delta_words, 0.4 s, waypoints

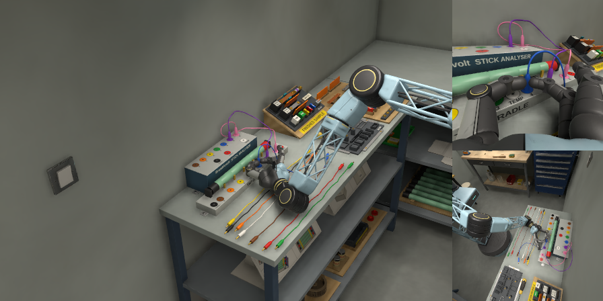R 57 1047 1603, -38 0 93, 93 0 38, 3, tips 0 -14 159, 30 95 176, 0 12 162, -30 95 176. Base. Camera 1099, -4 52 85, 100 7 0

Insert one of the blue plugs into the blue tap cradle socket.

R up 2 tipaway 0 close 3t500519487i500500500m500470477 B500500500
